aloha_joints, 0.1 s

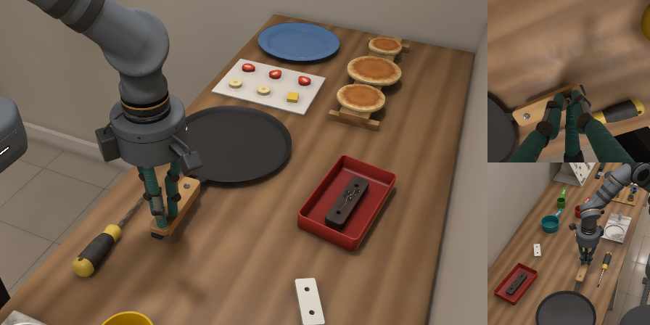R joints 49 -96 33 103 -13 51 -167, 420 156 64, 1 1 -100, 35 -94 -1, 17. Torso joints 781. Camera 758 -301 647, -30 70 -65, 91 40 1
[0.859, -1.676, 0.570, 1.795, -0.231, 0.889, -2.921, 0.13, 0.781]

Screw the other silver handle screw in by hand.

[0.853, -1.676, 0.573, 1.793, -0.242, 0.895, -2.911, 0.05, 0.781]
